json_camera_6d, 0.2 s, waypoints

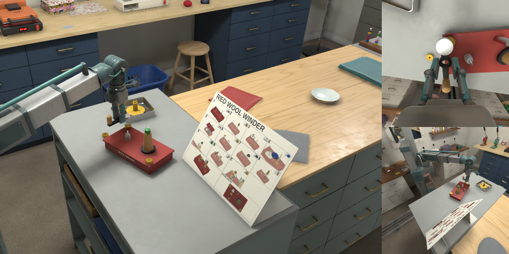R -289 -39 1608, -4 82 56, 75 40 -53, 28. Base. Camera 986, 4 -83 -56
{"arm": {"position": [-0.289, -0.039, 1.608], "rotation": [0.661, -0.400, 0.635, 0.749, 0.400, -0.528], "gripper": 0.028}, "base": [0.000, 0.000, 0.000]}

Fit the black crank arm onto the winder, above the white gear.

{"arm": {"position": [-0.259, -0.023, 1.564], "rotation": [0.643, -0.407, 0.648, 0.765, 0.383, -0.518], "gripper": 0.017}, "base": [0.000, 0.000, 0.000]}
